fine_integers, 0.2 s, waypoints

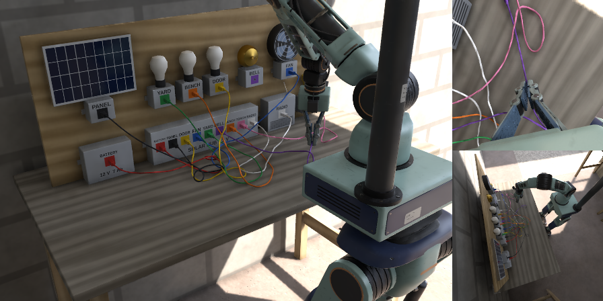R 452 -213 51, 10 -11 -99, -76 -65 0, 3. Base. Camera -566 803 684, 75 -50 -43, -56 -83 -3
45237,-21256,5121,27946,-12801,2198,261,0,0,0

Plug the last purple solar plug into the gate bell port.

42359,-18054,5321,27960,-12800,2075,0,12,2,-2
